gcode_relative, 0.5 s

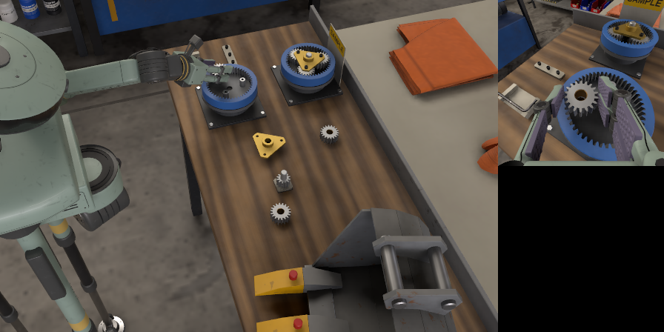R 614 320 113, 74 36 -56, 44 -90 0, 48. Base. Camera 285 -807 1181, 22 58 -79, 94 -35 0

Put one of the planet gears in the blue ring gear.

G91 G1 X0.5 Y0.4 Z-6.9 A0.0 B0.0 C0.0 S38.6
